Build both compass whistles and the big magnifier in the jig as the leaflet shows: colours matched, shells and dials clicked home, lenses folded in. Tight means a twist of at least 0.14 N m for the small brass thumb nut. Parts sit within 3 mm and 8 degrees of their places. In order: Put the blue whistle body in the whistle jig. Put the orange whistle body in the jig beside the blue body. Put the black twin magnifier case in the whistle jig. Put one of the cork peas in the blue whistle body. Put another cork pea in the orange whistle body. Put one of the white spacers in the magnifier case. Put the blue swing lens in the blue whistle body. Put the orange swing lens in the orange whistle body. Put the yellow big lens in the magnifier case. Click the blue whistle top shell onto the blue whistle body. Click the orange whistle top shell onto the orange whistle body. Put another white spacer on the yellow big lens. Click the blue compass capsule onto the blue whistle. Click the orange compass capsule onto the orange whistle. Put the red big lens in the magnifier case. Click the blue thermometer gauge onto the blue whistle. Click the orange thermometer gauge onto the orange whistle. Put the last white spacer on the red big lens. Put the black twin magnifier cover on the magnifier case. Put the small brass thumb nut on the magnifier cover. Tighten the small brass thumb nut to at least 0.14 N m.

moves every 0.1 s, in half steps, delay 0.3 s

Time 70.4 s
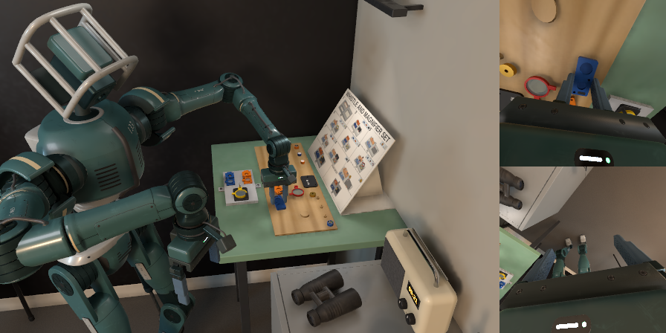C532 R466662407499600500459500409110e396617383 L512720547500600500402500479032e472638605

L493448505
L472444521500502500500
L448456543500504500500
L426474563500504500500
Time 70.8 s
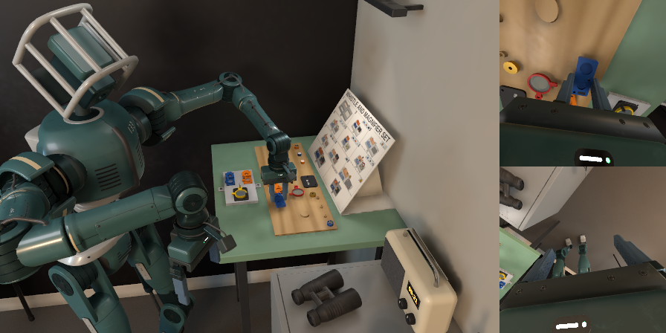C532 R466662407499600500459500409110e396617383 L512714548500600500402500479032e471637607

L410492576500504500500
L406500579500506500500
L406502577500506502500e374526556
L404502579500506502500e361530547
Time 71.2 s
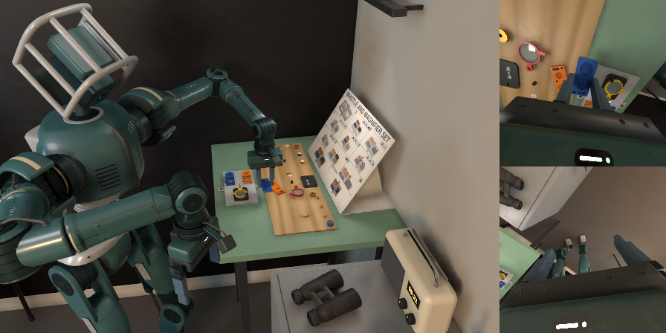C532 R466662407499600500459500409110e396617383 L496708561501600500402501482032e454638621

L410502576500506500500e358524531
L426506563502504500500e380512517
L448512541e419508504
L474526522500502502500
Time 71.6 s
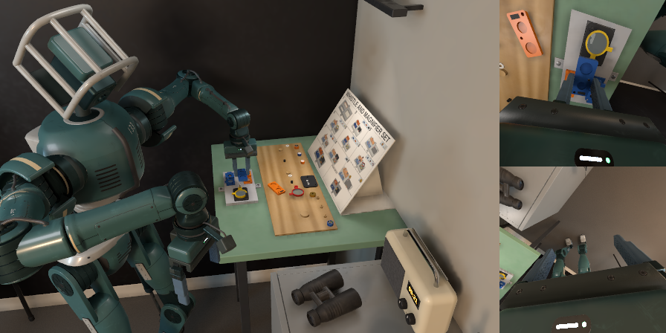C532 R466662407499600500459500409110e396617383 L476708579501600499401501487032e423644632

L493538507
L500528502
L502512500
hold
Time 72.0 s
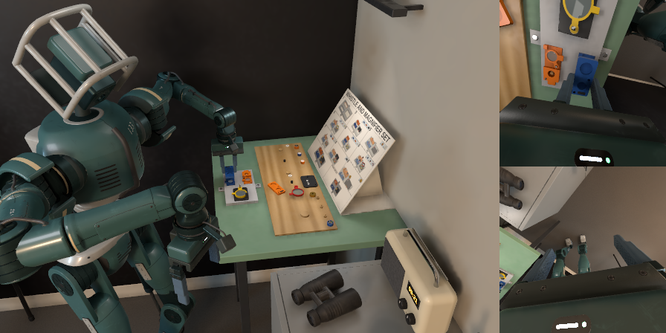C532 R466662407499600500459500409110e396617383 L469714584500600500401500488032e413644633

hold
hold
L500502500502500498500
L500504500502498498500
L500508500
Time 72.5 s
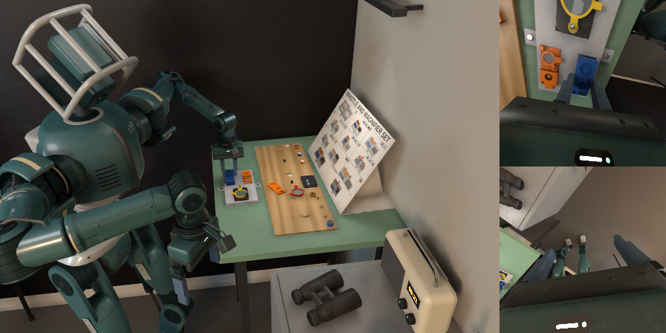C532 R466662407499600500459500409110e396617383 L469715584500600500401500488032e413644633

L500512502
L500516500
L500518500
L500526500
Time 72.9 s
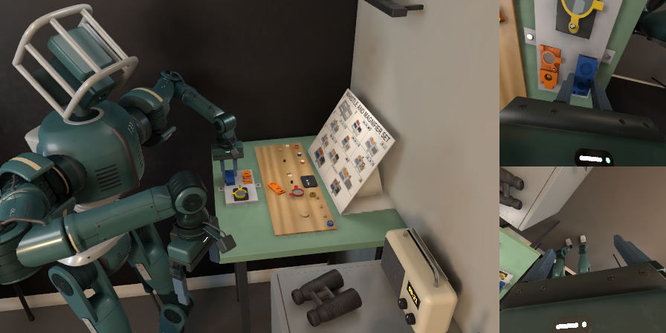C532 R466662407499600500459500409110e396617383 L469717584501600501401501487032e414644633

L500530500500500500500
L500530502
L500528502
L500518502
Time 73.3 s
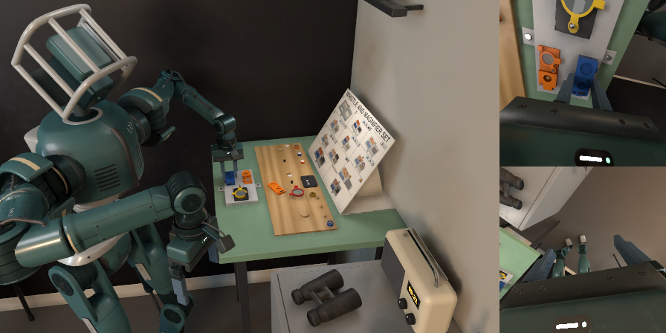C532 R466662407500600501459500409110e396617383 L469717584502600501401502487032e414643633

L500508502
L500500502e496506500
L500496500
L500494500
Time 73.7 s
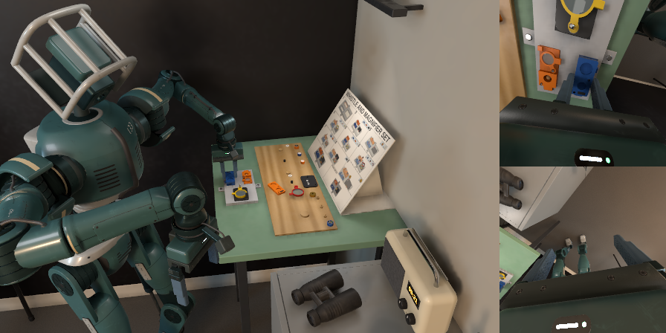C532 R466662407499600500459500409110e396617383 L469717584502600501401502487032e414643633

hold
hold
hold
hold
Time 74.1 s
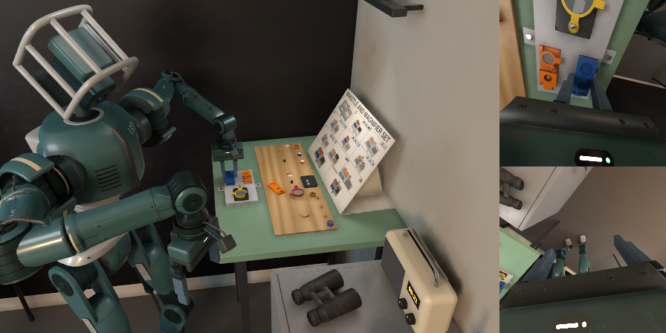C532 R466662407499600500459500409110e396617383 L469717584502600501401502487032e413644633

L498502500
L498504500
L500506500
hold
hold
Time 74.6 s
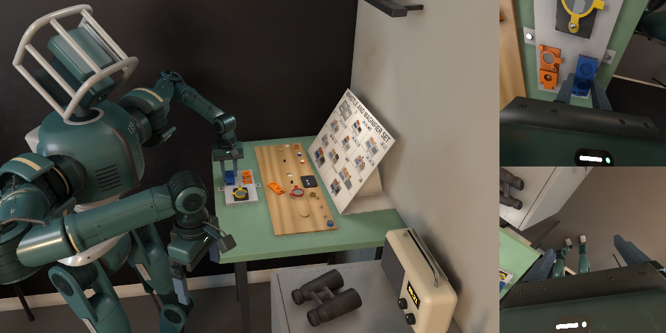C532 R466662407499600500459500409110e396617383 L469717584502600501401502487032e413644633

hold
L500500500500500500513
hold
hold
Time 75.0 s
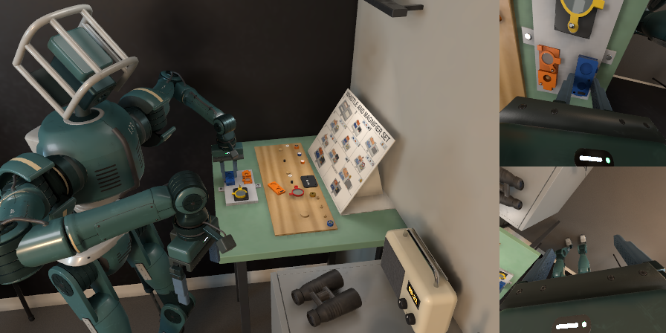C532 R466662407499600500459500409110e396617383 L469717584502600501401502487032e414644633

hold
L500496500
L500474500
L504452498
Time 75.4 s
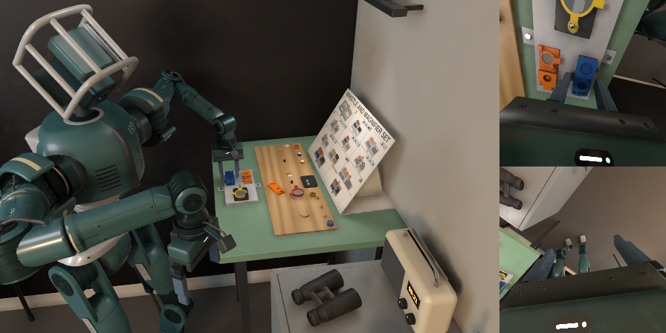C532 R466662407499600500459500409110e396617383 L469717584502600501401502487045e414644633

L531460487500492500500
L565480472500482500500e581502496
L598494461500474502500e620496485
L617500453500470502500e637482473
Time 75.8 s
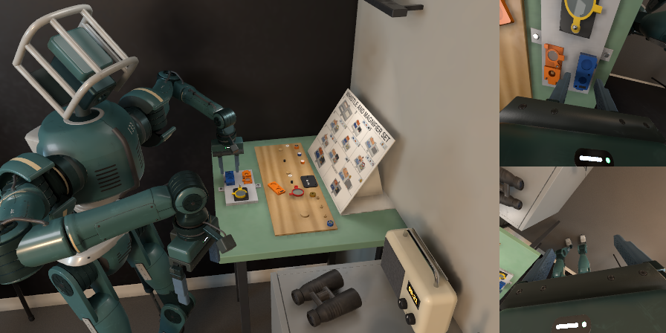C532 R466662407499600500459500409110e396617383 L471710583502600501401502485045e415643633

L624504447500468500500e637476457
L619510449498468500500
L598524459498472500500
L573538471500480498500
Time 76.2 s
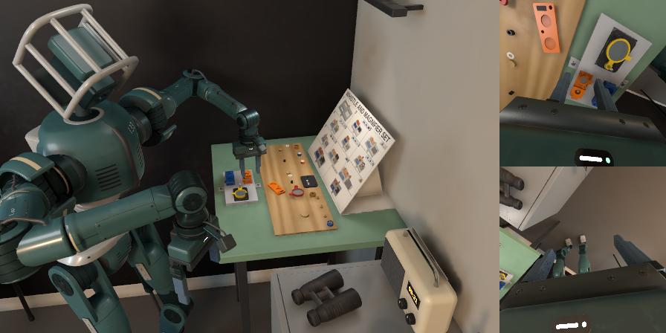C532 R466662407499600500459500409110e396617383 L495709573500600501407501464045e444641626

L540528486500490498500
L513510495
hold
hold
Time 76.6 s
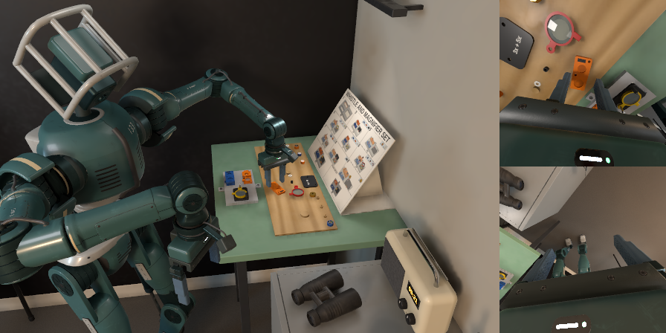C532 R467662407499600500459500409110e396617383 L512715566500600500413500450045e460638617

hold
hold
L500514502500498500500
L500526502
L500526502
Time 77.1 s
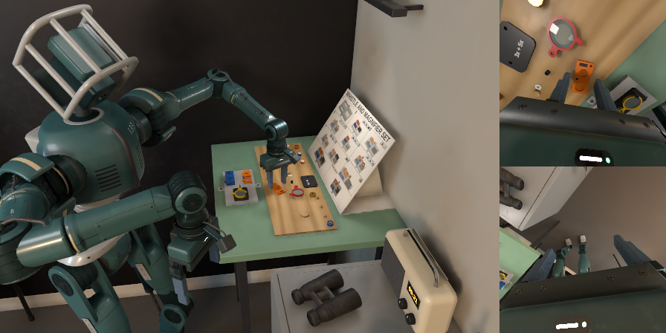C532 R466662407499600500459500409110e396617383 L512715566501600500414500450045e460638617

L500518500
hold
hold
hold
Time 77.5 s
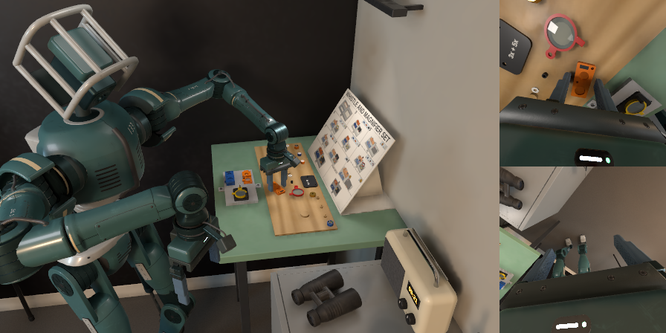C532 R466662407499600500459500409110e396617383 L512720567500600500414500449045e461639616

L500500500500500500460
L500500500500500500460
L500500500500500500460
L500500500500500500467
hold
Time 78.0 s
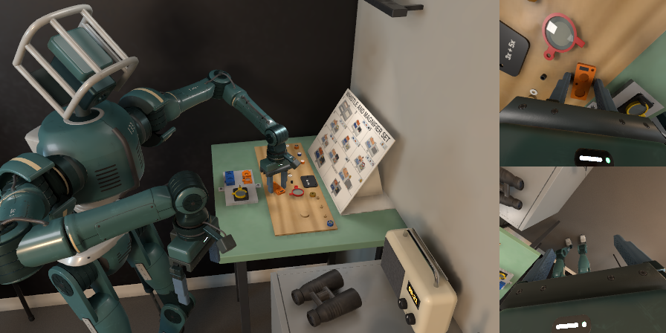C532 R466662407499600500459500409110e396617383 L512720566501600500414500449038e462639616

hold
L500486502
L498462502500498500500
L494456501500486500500
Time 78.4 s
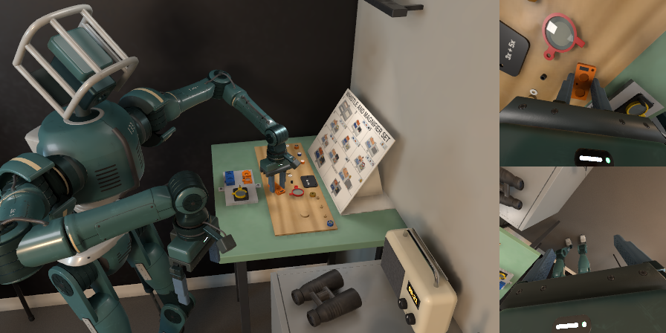C532 R466662407499600500459500409110e396617383 L512720566501600500414500449032e462639616

L489470507500472500500
L485486511500454500500
L478496516500436500500
L472500519500424500500
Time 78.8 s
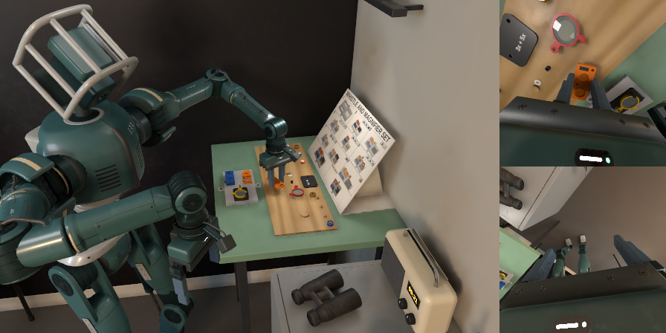C532 R466662407499600500459500409110e396617383 L511713567501600500420501440032e458638618

L470500521500416500500
L470500521500414502500
L470502523500410502500
L470502523500410500500
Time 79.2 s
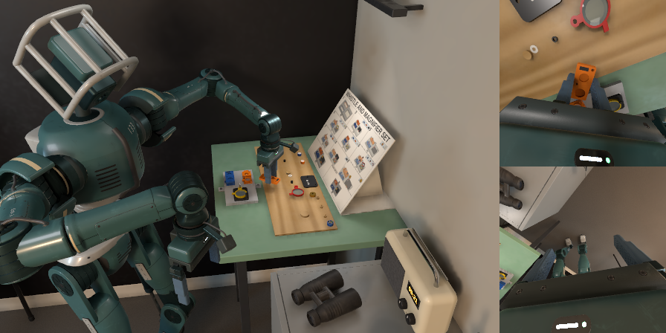C532 R466662407499600500459500409110e396617383 L505712571501600500463500407032e452639622

L470500521500412500500
Re502500500 L470500521500412500500e460510516
L470500521500412500500
L470500519500412500500
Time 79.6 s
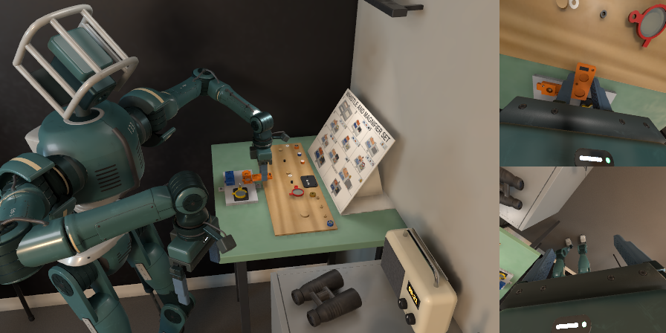C532 R466662407499600500459500409110e396617383 L498712576501600500531500405032e444640626

L468500521500412500500
L470498521500412500500
L470500521500414500500e459510510
L474500520500424500500e463516507
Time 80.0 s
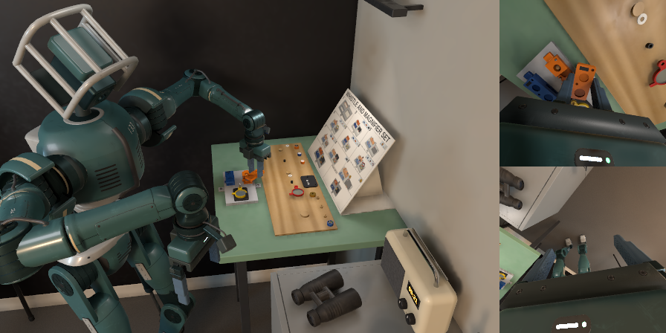C532 R466662407499600500459500409110e396617383 L492712581501600500583499445032e436642629

L478500516500438500500
L485506511500456500500
L491516505500474500500
L496516502500488500500
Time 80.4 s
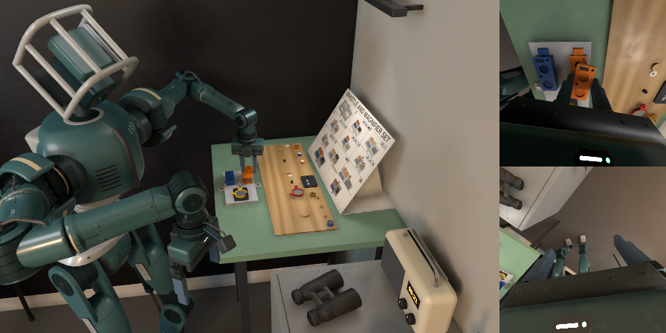C532 R466662407499600500459500409110e396618383 L486712585501600500600499499032e427644631

L500510502
L500506500
hold
hold
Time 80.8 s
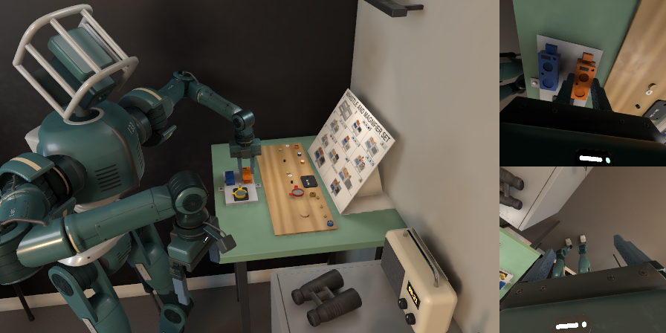C532 R466662407499600500459500409110e396618383 L485715586501600500599499512032e426644632

hold
L502502500500498502500
L502504502
L500508502
L500510500
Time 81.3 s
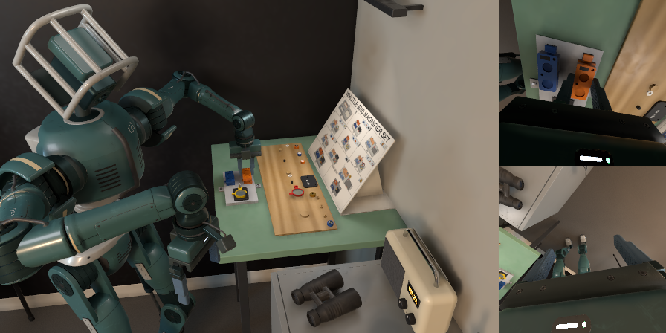C532 R466662407499600500459500409110e396618383 L485716586501600500599500512032e427644631

L500514500
L500520500
L498526500
L498532502
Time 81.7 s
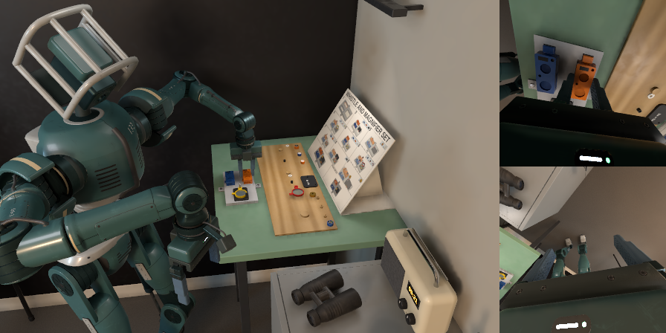C532 R466662407499600500459500409110e396617383 L485717586500600500599500512032e427643631

L498532502
L500528500
L498518500
L498508500
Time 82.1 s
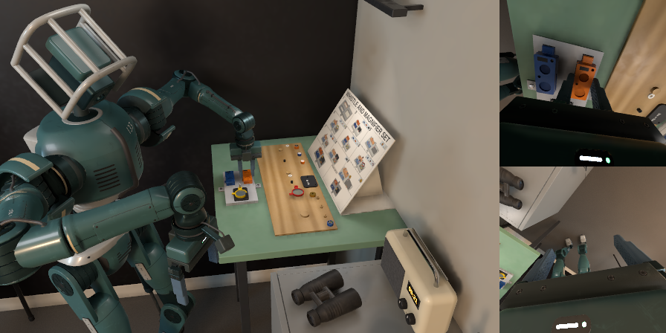C532 R466662407500600500459500409110e396617383 L485718586501600500599499512032e428643631

L498502500
L500498500
L500496500
hold
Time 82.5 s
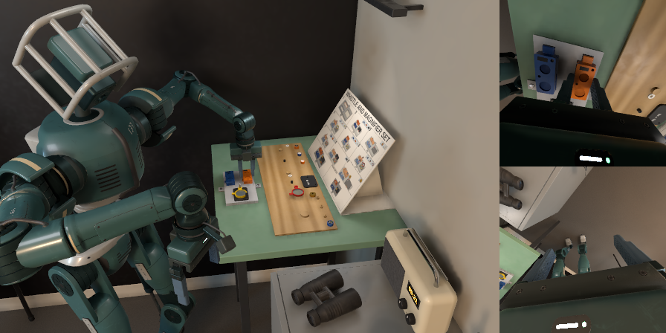C532 R466662407499600500459500409110e396618383 L485717586500600500599500512032e427643631

hold
hold
L500500500500500500510
L500502500500500500509
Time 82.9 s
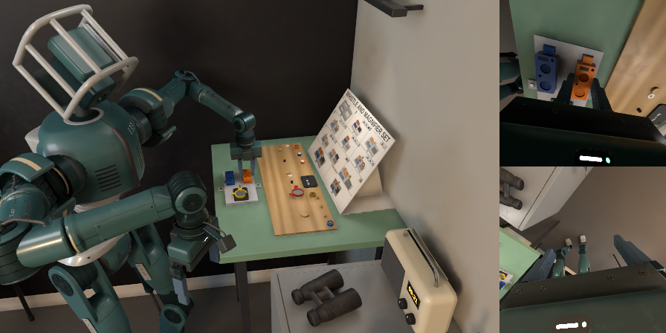C532 R466662407499600500459500409110e396618383 L485717586500600500599500512032e427643631

hold
hold
hold
L500498500
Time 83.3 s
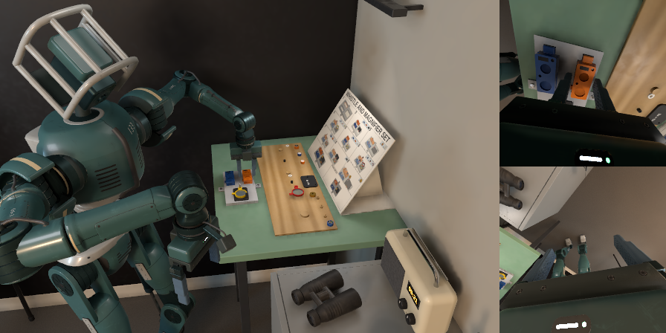C532 R466662407499600500459500409110e396617383 L485717586500600500599500512041e427643631

L500486500
L504474504e490510501
L518478526
L535490552
L555498580
L571500599
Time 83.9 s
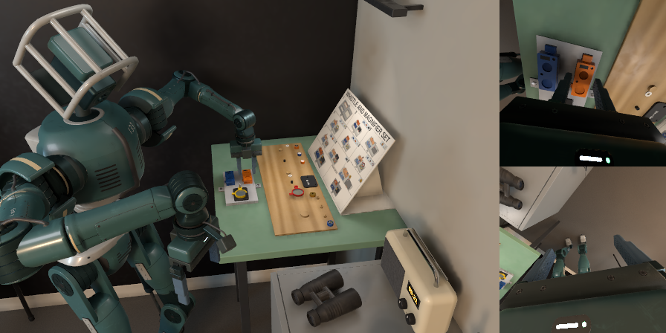C532 R466662407499600500459500409110e396617383 L486713587500600500599500512041e426644632

L576500608e533500493
L578500610
L576500608
L576500608
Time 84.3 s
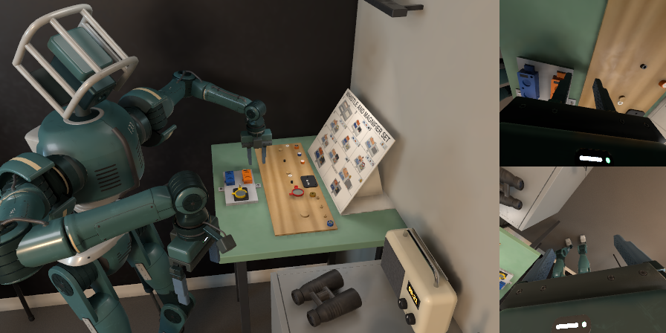C532 R466662407499600500459500409110e396618383 L499713606500600499599500512041e430644631

L571502599
L564504590
L553510575
L539518556502502498500
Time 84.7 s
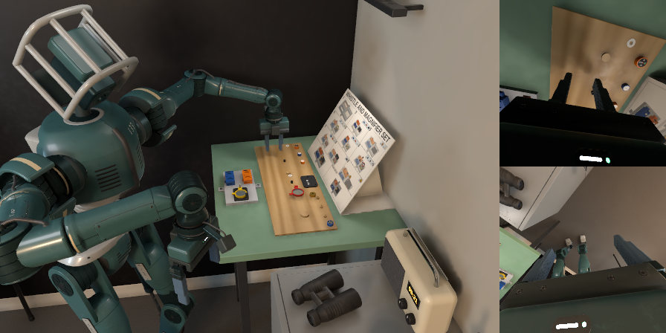C532 R466662407499600500459500409110e396618383 L515713630500600499599501512041e444641626

L525516533
L511508513502500498500
hold
hold
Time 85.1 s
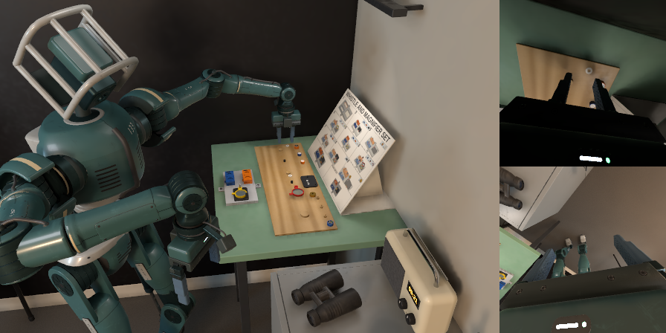C532 R466662407499600500459500409110e396618383 L525715644500600499599500512041e458640618

L500502500500500500486
L500514500
L500524500
L502524500
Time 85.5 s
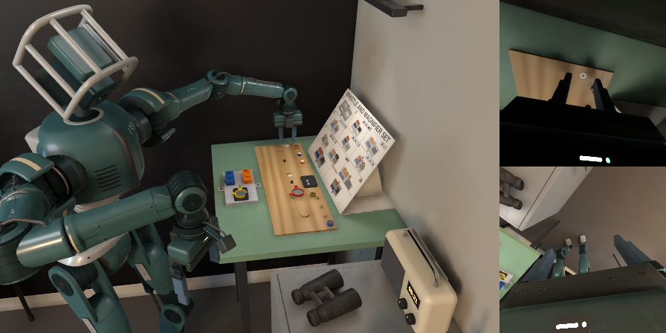C532 R466662407499600500459500409110e396618383 L526716645501600500599499512041e459640618

L502516500
L500508500
hold
hold
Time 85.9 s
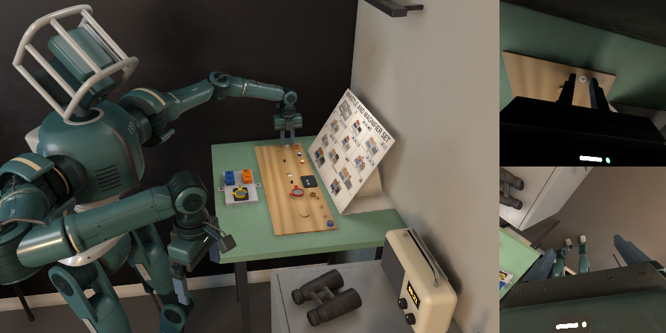C532 R466662407499600500459500409110e396618383 L526720645500600500599500512027e461642617

hold
L500500500500500500497
hold
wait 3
L500500500500500500497
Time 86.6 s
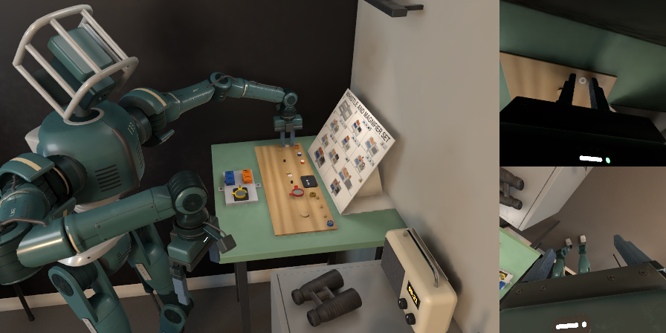C532 R466662407499600500459500409110e396618383 L526721645501600500599499512027e460642617

hold
L500500500500500500497
hold
L500500500500500500497
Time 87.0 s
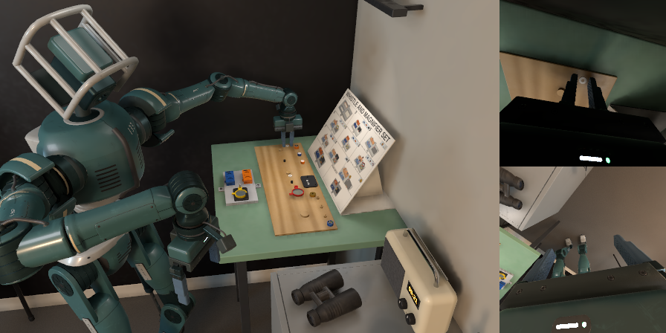C532 R466662407499600500459500409110e396618383 L526721645501600500599499512021e460642617

hold
L500500500500500500497
hold
hold
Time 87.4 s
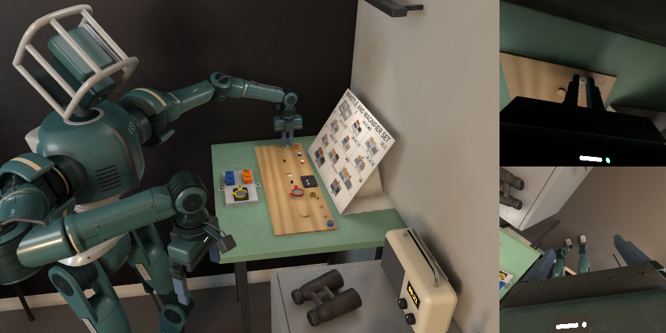C532 R466662407499600500459500409110e396618383 L526721645501600500599499512014e460642617

L500496500
L498470498
L495446493
L486444477500502500500
L474458455500504500500
L458478430500506500500
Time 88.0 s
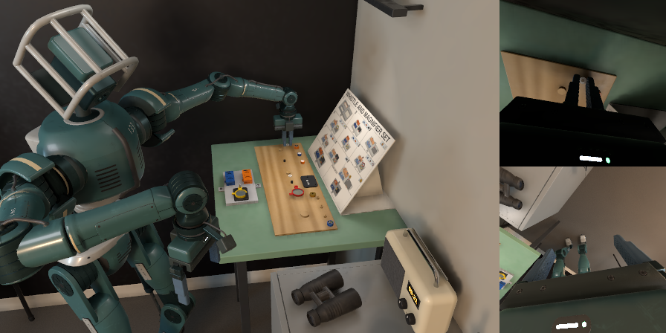C532 R467662407499600500459500409110e396618383 L526716645501600500599499512013e457640619

L446494411500508500500
L439500398500510500500e431518526
L436500391500512502500e442520519
L434502389498512502500
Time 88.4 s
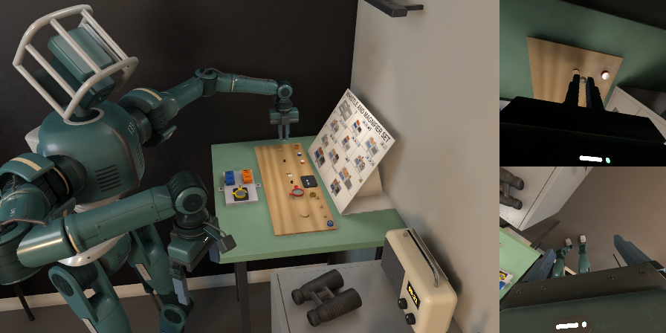C532 R466662407499600500459500409110e396618383 L519709633501600500600499508013e442641627

L432502387498510502500
L432502387498510502500
L432502387498512502500e488502503
L432504389498512502500e498506500
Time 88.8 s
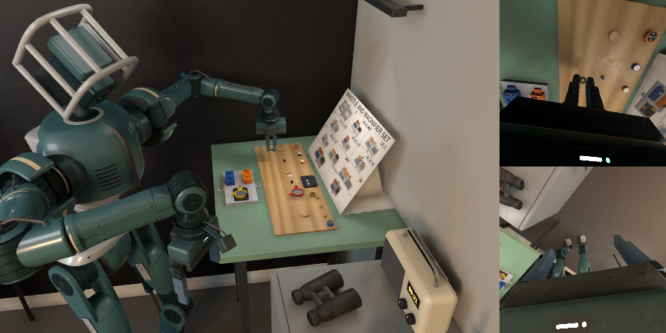C532 R466662407499600500459500409110e396617383 L505709610502600501600498500013e432644630

L432504389498510502500
L440500396498510502500
L444502408500510504500
L458508432
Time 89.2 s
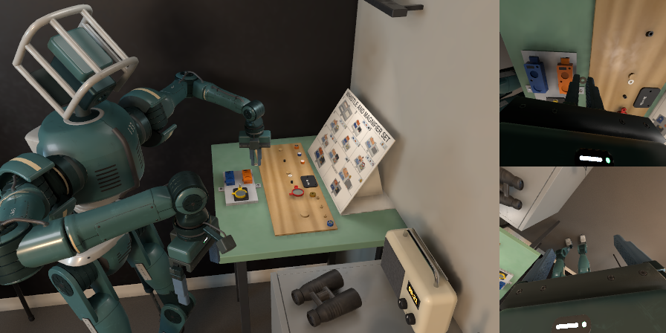C532 R466662407499600500459500409110e396617383 L490709585502600501600498492013e431644631

L474514457498504502500
L488512481
L495508493
hold
